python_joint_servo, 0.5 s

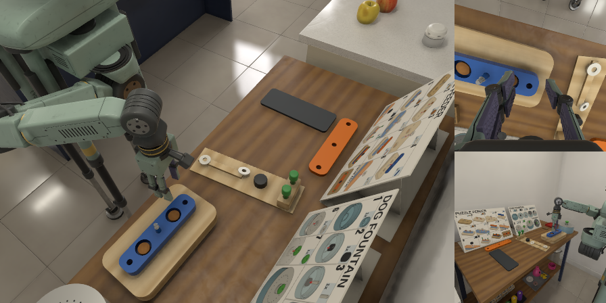R joints 90 111 -67 117 -61 100 20, 568 -165 980, 0 -1 -100, -23 97 -1, 48. Torso joints 587. Base. Camera 993 -408 1689, -41 45 -80, 80 59 -8
arm.servo_j([1.575, 1.937, -1.162, 2.039, -1.064, 1.744, 0.348])
arm.gripper.move(0.048)
torso.move(0.587)
base.move(0.000, 0.000, 0.000)

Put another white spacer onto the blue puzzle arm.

arm.servo_j([1.390, 1.944, -1.136, 2.258, -1.011, 1.644, 0.736])
